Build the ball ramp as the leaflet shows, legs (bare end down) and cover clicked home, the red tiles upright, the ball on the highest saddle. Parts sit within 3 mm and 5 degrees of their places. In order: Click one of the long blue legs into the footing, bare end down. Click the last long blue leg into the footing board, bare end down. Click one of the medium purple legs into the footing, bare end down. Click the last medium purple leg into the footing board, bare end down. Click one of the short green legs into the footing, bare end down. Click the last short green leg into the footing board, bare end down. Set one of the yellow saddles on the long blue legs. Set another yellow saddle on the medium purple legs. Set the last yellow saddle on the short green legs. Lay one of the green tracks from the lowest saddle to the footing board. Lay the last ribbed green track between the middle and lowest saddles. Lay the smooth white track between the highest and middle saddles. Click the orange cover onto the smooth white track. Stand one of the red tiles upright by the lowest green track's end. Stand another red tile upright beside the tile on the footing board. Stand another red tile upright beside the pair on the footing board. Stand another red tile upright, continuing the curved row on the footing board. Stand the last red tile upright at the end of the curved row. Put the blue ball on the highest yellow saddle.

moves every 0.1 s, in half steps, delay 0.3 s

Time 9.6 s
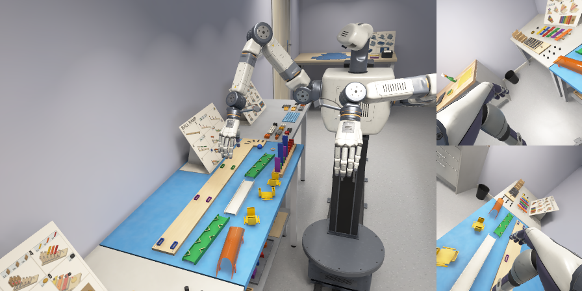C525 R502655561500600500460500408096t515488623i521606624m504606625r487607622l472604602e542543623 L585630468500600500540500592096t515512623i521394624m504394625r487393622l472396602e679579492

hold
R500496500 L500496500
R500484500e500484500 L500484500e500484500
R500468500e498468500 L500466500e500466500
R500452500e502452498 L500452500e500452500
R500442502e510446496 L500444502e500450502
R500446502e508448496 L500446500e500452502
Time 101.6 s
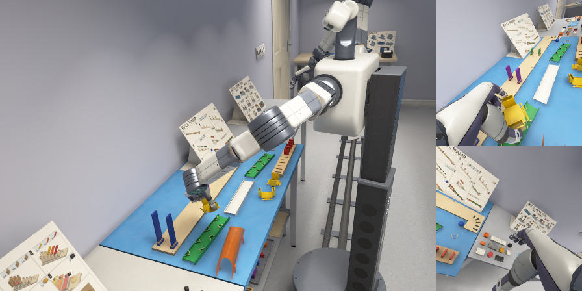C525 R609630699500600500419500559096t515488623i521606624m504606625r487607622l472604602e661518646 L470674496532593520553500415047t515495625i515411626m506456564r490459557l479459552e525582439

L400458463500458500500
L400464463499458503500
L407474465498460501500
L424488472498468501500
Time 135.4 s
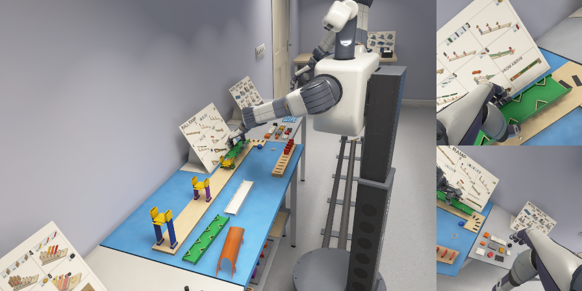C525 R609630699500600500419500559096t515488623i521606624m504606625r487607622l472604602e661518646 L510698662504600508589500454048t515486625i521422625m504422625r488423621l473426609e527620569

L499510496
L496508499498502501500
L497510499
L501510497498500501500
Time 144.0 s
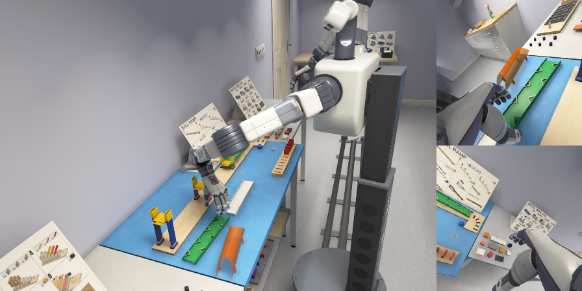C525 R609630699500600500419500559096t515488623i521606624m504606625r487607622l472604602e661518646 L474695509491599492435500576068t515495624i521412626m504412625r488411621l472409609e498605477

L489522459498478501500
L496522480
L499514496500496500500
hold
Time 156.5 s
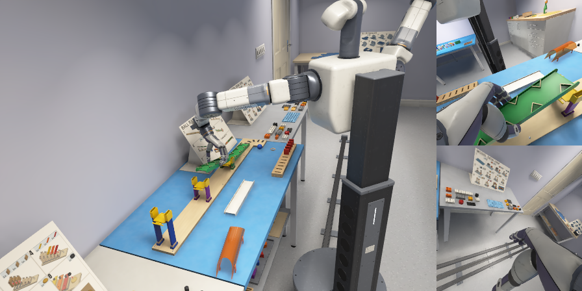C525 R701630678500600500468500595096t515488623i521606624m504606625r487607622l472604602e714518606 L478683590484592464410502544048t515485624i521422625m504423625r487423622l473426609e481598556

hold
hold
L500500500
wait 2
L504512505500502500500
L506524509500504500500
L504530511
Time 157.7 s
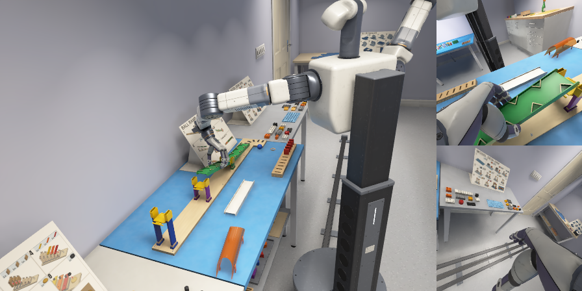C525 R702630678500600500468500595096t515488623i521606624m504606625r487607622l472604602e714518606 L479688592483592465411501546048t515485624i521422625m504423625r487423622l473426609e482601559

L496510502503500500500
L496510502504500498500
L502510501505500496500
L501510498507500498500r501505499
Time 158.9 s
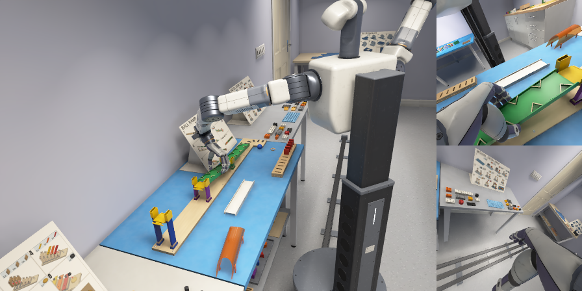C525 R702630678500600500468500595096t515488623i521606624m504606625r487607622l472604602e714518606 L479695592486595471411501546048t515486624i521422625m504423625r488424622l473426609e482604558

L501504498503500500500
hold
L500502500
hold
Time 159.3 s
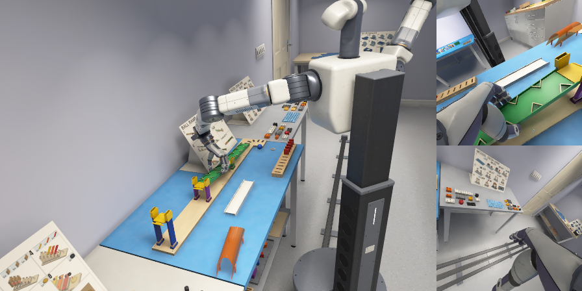C525 R702630678500600500468500595096t515488623i521606624m504606625r487607622l472604602e714518606 L479696592487595473411501546048t515486624i521422625m504423625r488424622l473426609e482604557

hold
Lt500469492m500510498
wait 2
Lt500484498i500508499m500505499r500502500
L500500500t500500501i500501500m501500500r500501500
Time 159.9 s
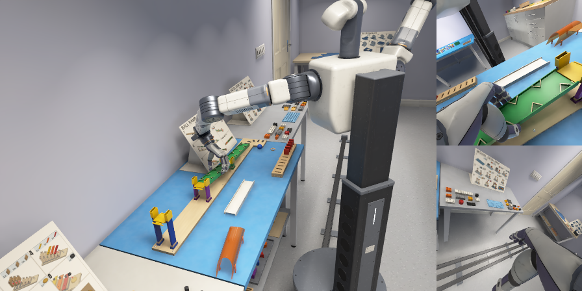C525 R702630678500600500468500595096t515488623i521606624m504606625r487607622l472604602e714518606 L479696592487596474411501546048t515486624i521422625m504423626r488424622l473426609e482604557

Lt500502500i500498500m500498500r500498500l500498500
Lt500503500i500496500m500496500r500495500l500495500
Lt500509499i500489500m500489500r500488500l500486500
L498498499t500510499i500489500l500487500
L500482500t500505500i500495500m500494500
L502466497
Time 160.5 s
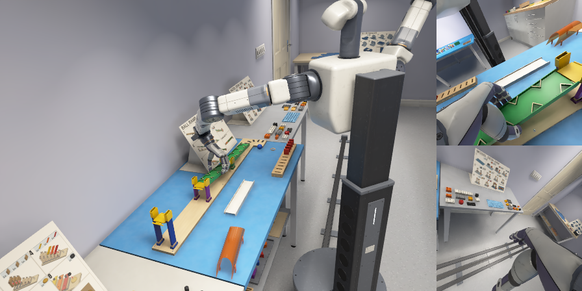C525 R702630678500600500468500595096t515488623i521606624m504606625r487607622l472604602e714518606 L479696592487596474411501546055t515489625i521419625m504420626r488420622l473423610e482604557

L511454483504500498500l500498499
L522452461508500496500t500498500
L538462436512498494500
L553478414514498491500
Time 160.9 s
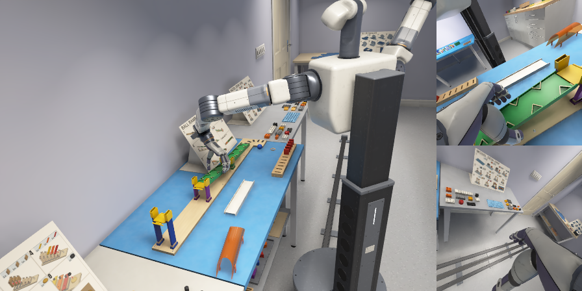C525 R701630678500600500468500595096t515488623i521606624m504606625r487607622l472604602e714518606 L479692592487596474411501546070t515496624i521411625m504412626r488411622l473411609e481602556

L560496402517496491500
L564510400520496490500
L564526400520496490500
L560540405517498491500
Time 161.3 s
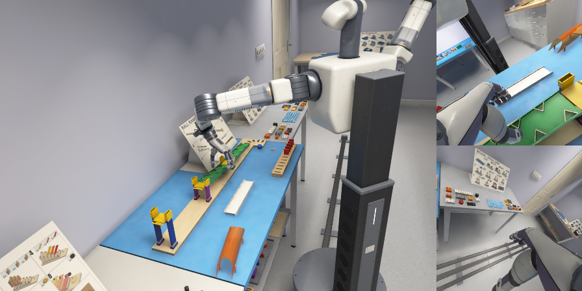C525 R702630678500600500468500595096t515488623i521606624m504606625r487607622l472604602e714518606 L486685581491598481411500545068t515495624i521412625m504412626r488411622l473413610e479595538

L549554419514498491500
L539560439510498493500
L522556464506498495500
L511546483504500498500
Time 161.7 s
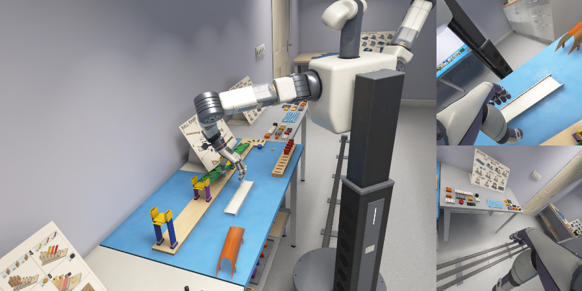C525 R702630678500600500468500595096t515488623i521606624m504606625r487607622l472604602e714518606 L499690561497600494410499543068t515494624i521412625m504412626r488411622l473413610e482589518

L501526496
L501510498
hold
L500500500
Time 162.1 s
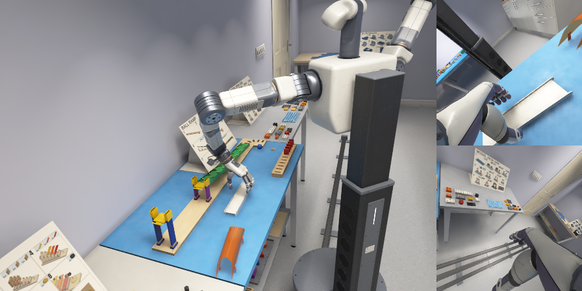C525 R702630678500600500468500595096t515488623i521606624m504606625r487607622l472604602e714518606 L505701553500600500409500542068t515494624i521412625m504412626r488411622l473413610e482590517

hold
hold
hold
hold
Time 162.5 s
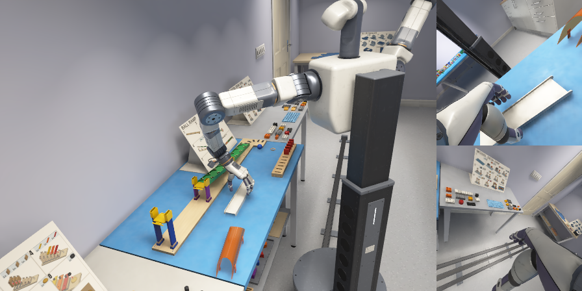C525 R702630678500600500468500595096t515488623i521606624m504606625r487607622l472604602e714518606 L505702552500600500410500543068t515494624i521412625m504412626r488411622l473413610e482590518

L502514501
L502528501
L500534500
L500528500
L500516500
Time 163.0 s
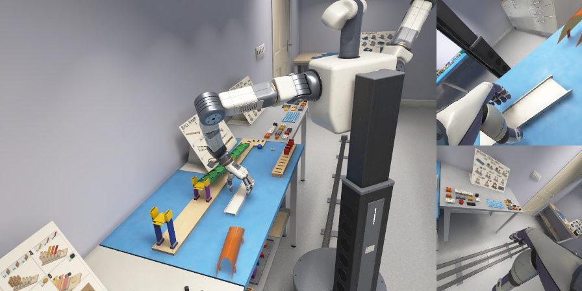C525 R702630678500600500468500595096t515488623i521606624m504606625r487607622l472604602e714518606 L505703553500600500410500543068t515494624i521412625m504412626r488411622l473413610e482591518

hold
hold
hold
hold
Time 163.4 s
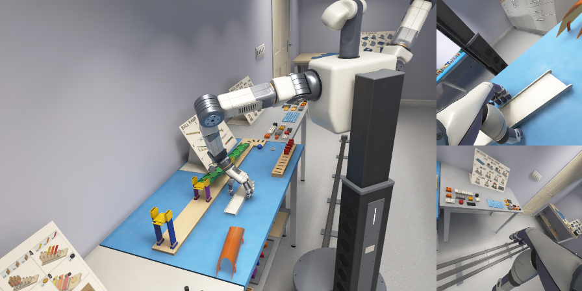C525 R701630678500600500468500595096t515488623i521606624m504606625r487607622l472604602e714518606 L505708553500600500410500543068t515494624i521412625m504412626r488411622l473413610e481594522

Lt500495500i500505500m500505500r500505500l499501500
L500502500l499501500
Lt500495500i500505500m500505500r500505500l499500499
Lt500495500i500505500m500505500r500505500l499498499
Li500505500m500505500r500505500l499497498
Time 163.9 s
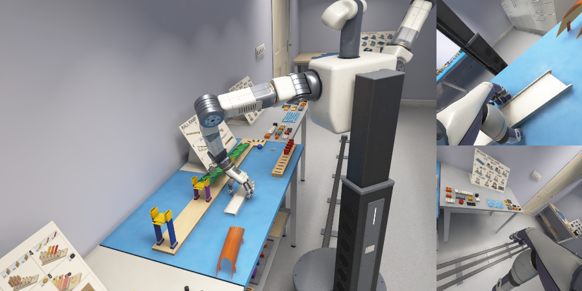C525 R702630678500600500468500595096t515488623i521606624m504606625r487607622l472604602e714518606 L505708553500600500410500543066t515494624i521413625m504413626r488412622l473414610e481594522

Lt499496500i500505500m500506500r500505500l499494498
Lt499501500i500501500m500506500r500505500l499492498
Lt500499500m500501500r500505500
Lt501487499i500505500m500502499
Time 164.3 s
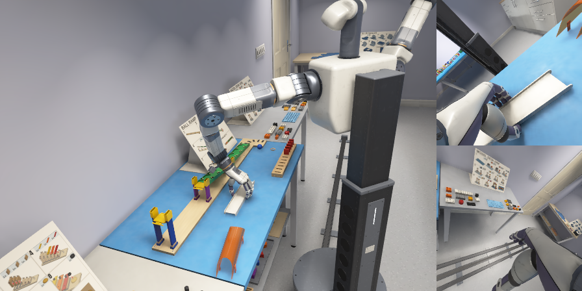C525 R702630678500600500468500595096t515488623i521606624m504606625r487607622l472604602e714518606 L505709553500600500410500543053t516488624i521419625m504420626r488419622l474418611e481594522

L500498500t502474496i500512498m500504498l500499500
L500482500t502468493i500515497m500507498r500504499
L497464498i500516497m500508498r500505499
L488438493497500500500t501469493i500518497m500510498l500501500
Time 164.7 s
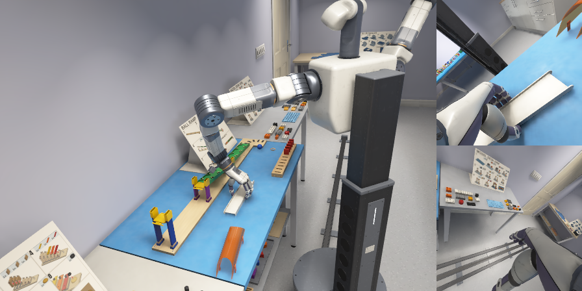C525 R702630678500600500468500595096t515488623i521606624m504606625r487607622l472604602e714518606 L505709553500600500410500543051t515488624i521421625m504422626r488424622l473410609e481594522

L475420486496500502500
Re500500500 L458410476493500502500l500501500e522462434
L444412465493500502500t501469492l500502500
L432418458490500503500
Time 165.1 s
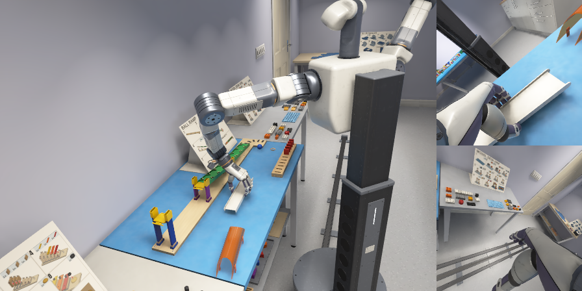C525 R701630678500600500468500595096t515488623i521606624m504606625r487607622l472604602e714518606 L504702552500600500410500543048t516485624i521422625m504422625r488423622l473411609e482590517

L422426451489500504500
L416434449489502504500
L413440446489502504500t500469493l500501500
L410446444488500506500
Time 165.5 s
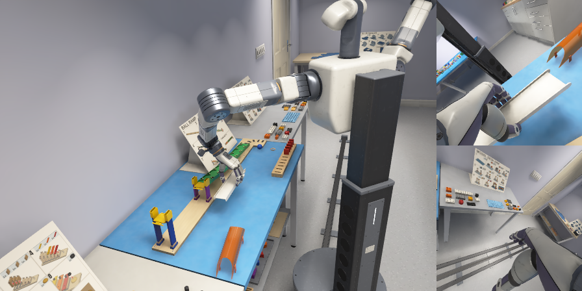C525 R702630678500600500468500595096t515488623i521606624m504606625r487607622l472604602e714518606 L494684546498600495410500543048t516485624i521422625m504422625r488423622l473413609e487583504

L408452443488500506500e508498486
L406460441486500505500t500469492l500501500
L405468443488502506500
L405480443488502506500
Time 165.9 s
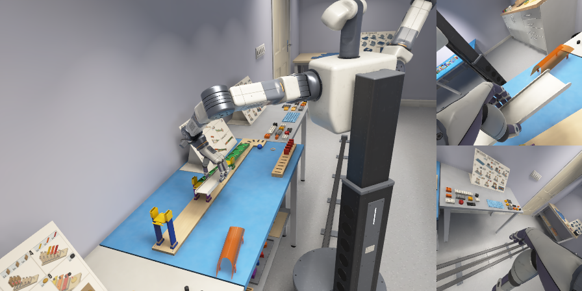C525 R702630678500600500468500595096t515488623i521606624m504606625r487607622l472604602e714518606 L476672535495599488410500543048t516485625i521422625m504422625r488423622l473414609e491579498

L408490445488502506500
L425506453488500506500m501509498l500501500
L443520466491500506500
L466532479
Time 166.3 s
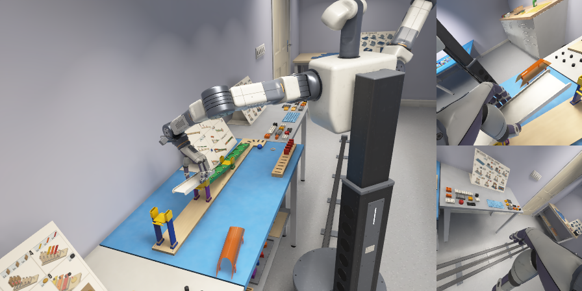C525 R702630678500600500468500595096t515488623i521606624m504606625r487607622l472604602e714518606 L457665522492598481410501544048t516485624i521422625m504422625r488423622l473415609e491579499

L484534491
L497524498
hold
hold
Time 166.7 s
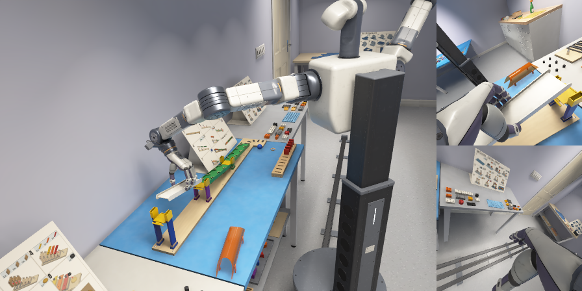C525 R701630678500600500468500595096t515488623i521606624m504606625r487607622l472604602e714518606 L445668515489596475410501543048t516485624i521422625m504422625r488423622l473416609e487582505

hold
hold
hold
hold
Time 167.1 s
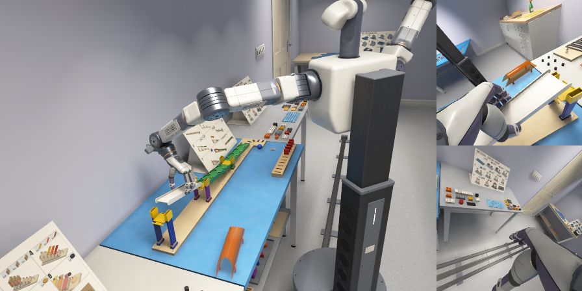C525 R702630678500600500468500595096t515488623i521606624m504606625r487607622l472604602e714518606 L445671514489596475410501544048t516485624i521422625m504422625r488423622l473416609e486582507

L500500500501504498500
L502502501503506500500
L504510505500504500500
L506522509
L504528511497500500500
L502526507
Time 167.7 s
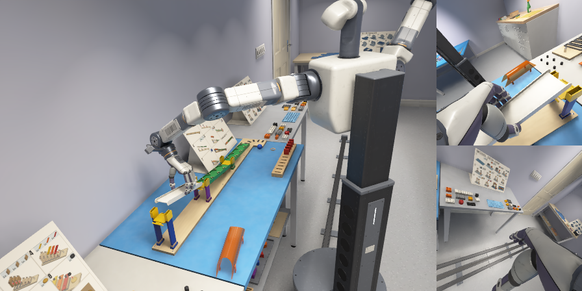C525 R702630678500600500468500595096t515488623i521606624m504606625r487607622l472604602e714518606 L445671515488596476411501546048t516485624i521422625m504422625r488423622l473416609e486582506

L502522504500500500500
L504516501
L502512501503500500500
L496510502504500498500
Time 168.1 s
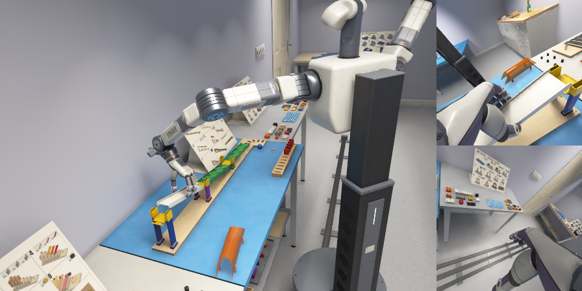C525 R701630678500600500468500595096t515488623i521606624m504606625r487607622l472604602e714518606 L445676516488596475411501546048t516485624i521422625m504422625r488423622l473416609e485584509

L496512502504500498500
L500512500504500498500
L501512498507500498500
L500510497508500496500t499469492i499517497r501505499l500501500
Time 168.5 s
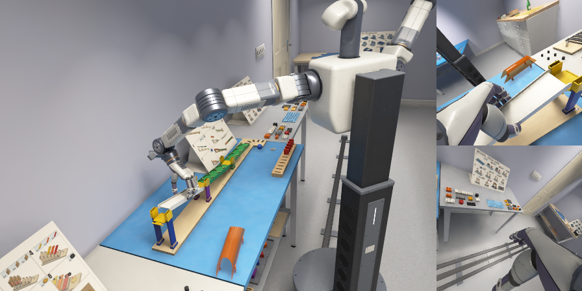C525 R702630678500600500468500595096t515488623i521606624m504606625r487607622l472604602e714518606 L445679517489597476411501546048t516485624i521422625m504422625r488423622l473416609e485585511

L502508497507500498500
L502504497504500498500
L498502499
L494502501501500498500
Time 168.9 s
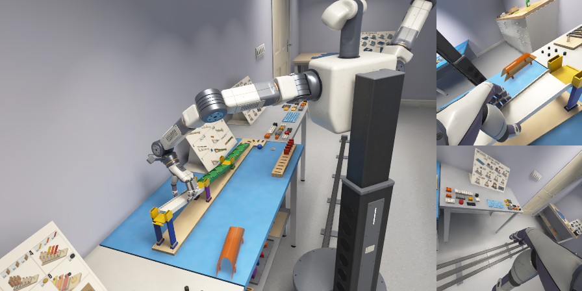C525 R702630678500600500468500595096t515488623i521606624m504606625r487607622l472604602e714518606 L445681517491598481411501546048t515485624i521422625m504422625r488423622l473417609e484585512

L497504500503500500500
L501504498503500500500
L501504498504500498500
L500504497
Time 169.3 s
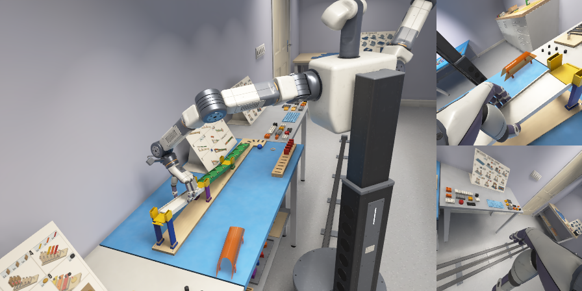C525 R702630678500600500468500595096t515488623i521606624m504606625r487607622l472604602e714518606 L445682516492598482411501546048t515485624i520422625m504422625r488423622l473417609e484586512

hold
hold
hold
hold
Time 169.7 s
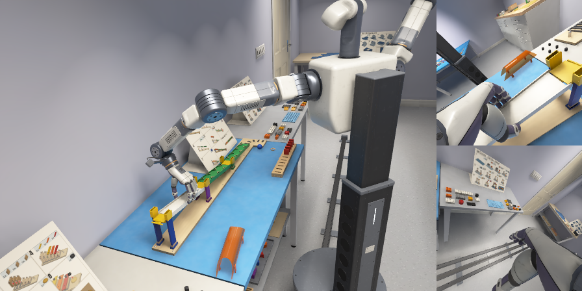C525 R702630678500600500468500595096t515488623i521606624m504606625r487607622l472604602e714518606 L445683516493598484411501546048t515485624i520422625m504422625r488423622l473417609e484586512

hold
Lt500484498i500509499m500505499r500503500
L500500500t500499500i500501500m500501500r500501500
Lt500502500i500498500m500498500r500498500l500498500
Lt500504500i500496500m500496500r500495500l500495500
Lt500509500i500489500m500489500r500489500l501494500
L500498500t500510500i500489500r500490500l500494499
L500484500t500505500i500495500m500494500
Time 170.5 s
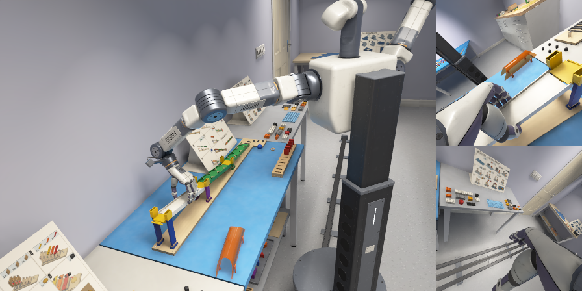C525 R702630678500600500468500595096t515488623i521606624m504606625r487607622l472604602e714518606 L445683516493598484411501546052t515488625i521420625m504421626r488422622l473416609e484586512

L502468497t500502500i500498500m500497500r500496500l499498499
L515458484503498500500e517480455
L528456466504496498500l499496499
L548464441504494498500
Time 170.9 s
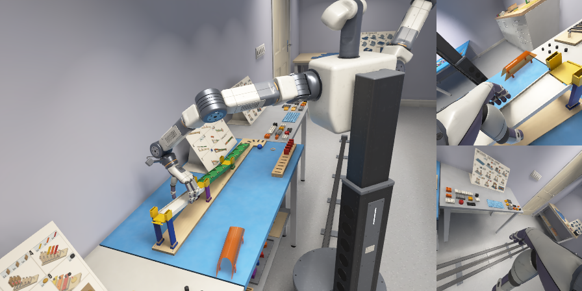C525 R701630678500600500468500595096t515488623i521606624m504606625r487607622l472604602e714518606 L445681516493599484411501546071t515496625i521410625m504411626r488411622l474411609e484585511

L563476424505492496500
L573488415508492496500
L575498411508490496500e556466430
L575506411508490496500
